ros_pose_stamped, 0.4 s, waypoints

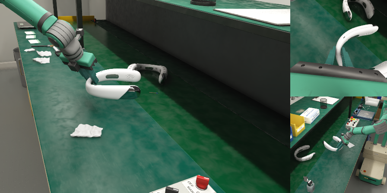R 431 -445 87, 37 -46 -81, -78 -63 0, 24. Camera -538 -177 508, 79 -43 -44, -45 -89 6
pose: {position: {x: 0.4310, y: -0.4448, z: 0.0869}, orientation: {x: 0.858, y: -0.409, z: 0.281, w: 0.134}}
gripper: {position: 0.0236}

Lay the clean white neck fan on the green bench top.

pose: {position: {x: 0.4909, y: -0.3692, z: 0.0758}, orientation: {x: 0.878, y: -0.363, z: 0.287, w: 0.120}}
gripper: {position: 0.0003}
